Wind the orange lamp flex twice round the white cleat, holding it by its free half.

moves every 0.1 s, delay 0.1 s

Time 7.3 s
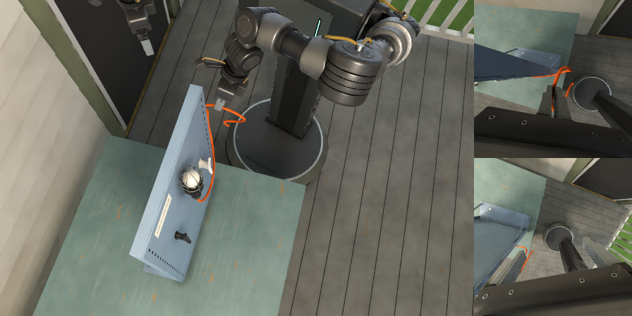C569 R438722428501600505472495596110e427646487 L486746388470594484527524593006e551666362

L492435502495501503500e520456533
L493435501495501503500e520461532
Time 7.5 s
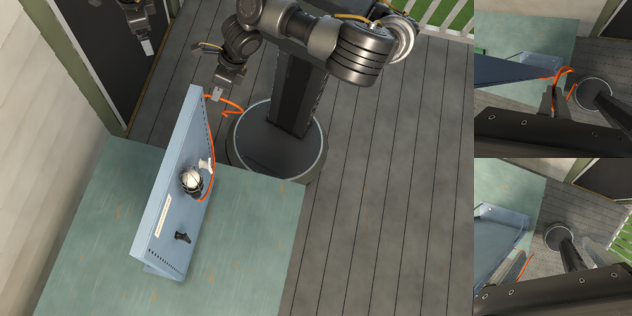C569 R438722427501600505472495596110e428646487 L484730389469593481527528592006e557653371

L494435502495502503500
L495435501495503504500
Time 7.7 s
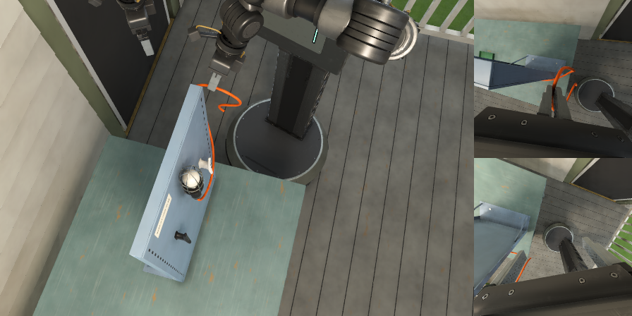C569 R438722428501600505472495596110e428646487 L483718389467592478528531591006e560647376

L496435500496503505500e523471530
L498436498496503505500e526470533
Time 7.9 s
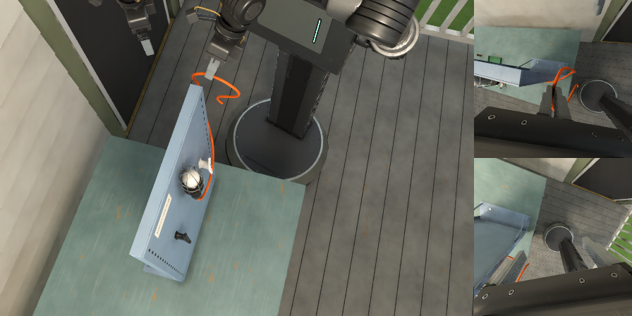C569 R438722428501600505472495596110e428646487 L482705389464590476529535589006e564641382

L500437497496503505500e526474531
L502439496496504506500
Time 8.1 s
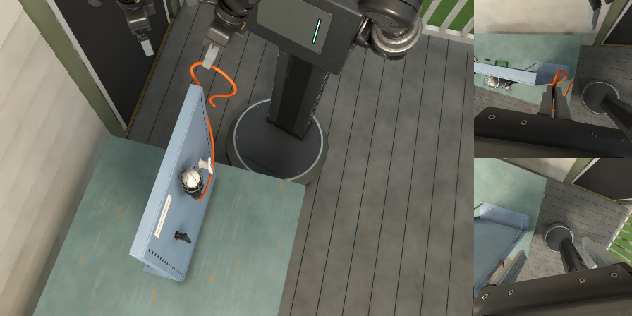C569 R438722427501600505472495596110e427646487 L481693389461588475529538588006e569636388

L504449492496504506500
L505457487497504506500
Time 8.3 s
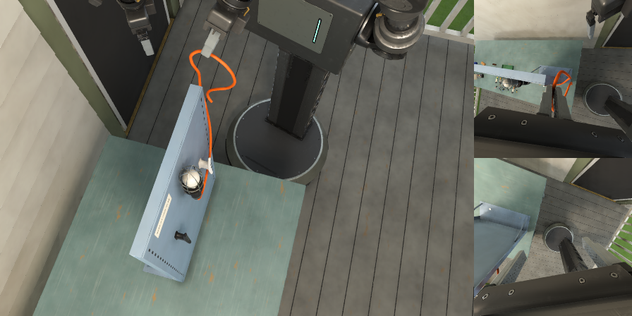C569 R438722428501600505472495596110e427646487 L482685388458587474530541586006e571634390

L505465480497503505500
L504467474497503505500
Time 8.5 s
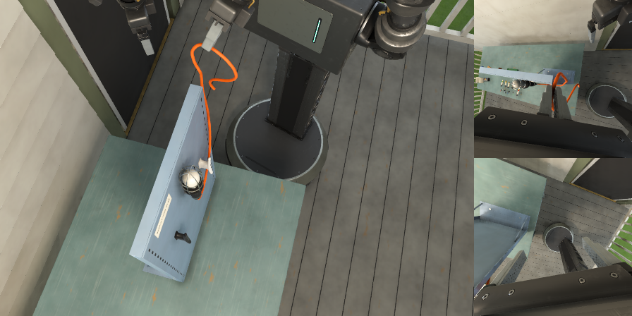C569 R438722428501600505472495596110e427646487 L483677386454585473531543585006e575632392

L501471468495502505500
L499473466495502505500
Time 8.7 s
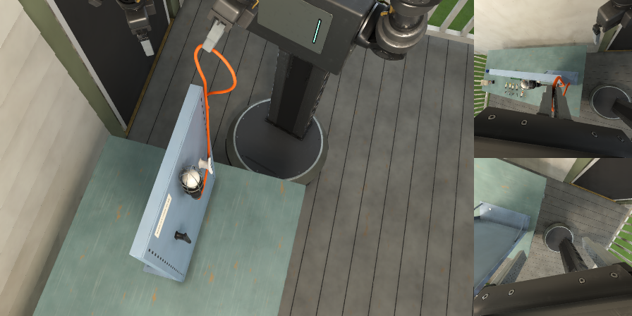C569 R438722427501600505472495596110e427646487 L484670378451583472531547583006e578632392

L498481477
L499489491498501502500
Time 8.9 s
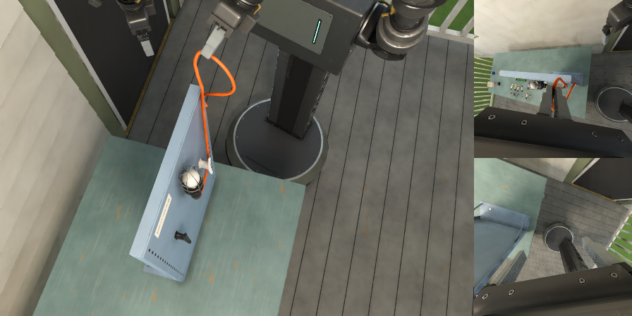C569 R438722427501600505472495596110e427646487 L483667372450581470531549581006e578632391

L500495501
hold
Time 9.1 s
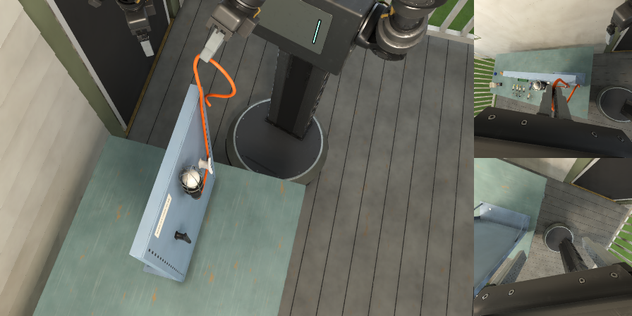C569 R438722427501600505472495596110e427646487 L483667371450581470531550581006e578632392

hold
hold
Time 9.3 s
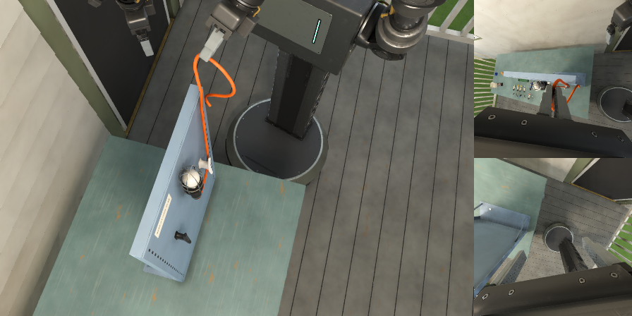C569 R438722427501600505472495596110e427646487 L483666372449581469531550581006e578632391

L495494480496500501500
L489491459493499501500e489504500
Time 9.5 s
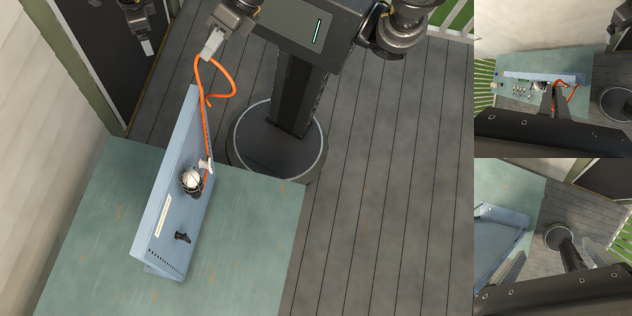C569 R438722427501600505472495596110e427646487 L483666370449580468531551580006e577632392

L485492445491499501500e483506498
L485493443490499501500e482508495
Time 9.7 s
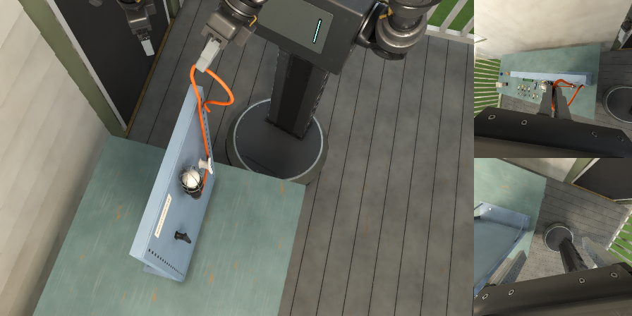C569 R438722427501600505472495596110e427646487 L481665362450579465531554578006e575632392

L485497443490499502500e482511489
L486499444490499503500e484513484
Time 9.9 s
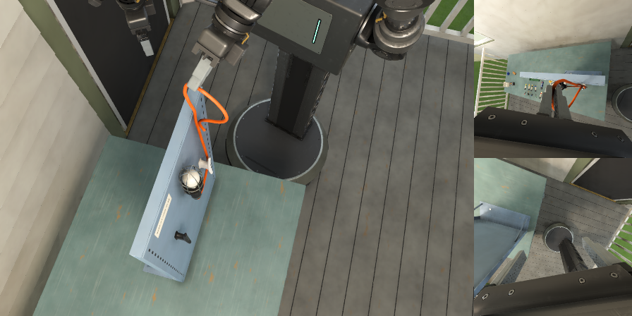C569 R437722427501600505472495596110e427646487 L477665348450577459531560574006e569635390

L487503447491500504500e487514481
L488505450492500503500e488514481
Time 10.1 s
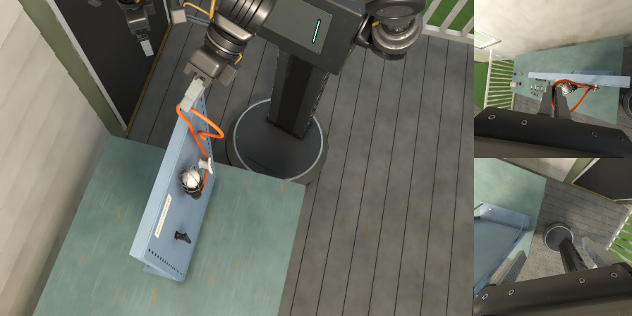C569 R438722427501600505472495596110e428646487 L474666338449574455530564570006e566638387

L489507455494500503500e490514482
L490507460494500503500e492513482
